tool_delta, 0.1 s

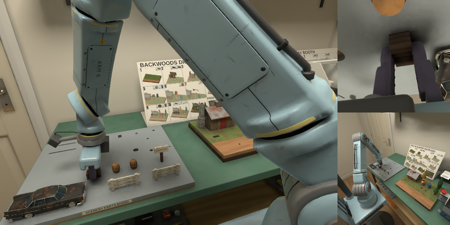R -223 334 405, -14 99 -5, 30 0 -96, 19. Base. Camera 370, -1 39 92, 100 3 0

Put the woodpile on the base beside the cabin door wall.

R500499483500500500496
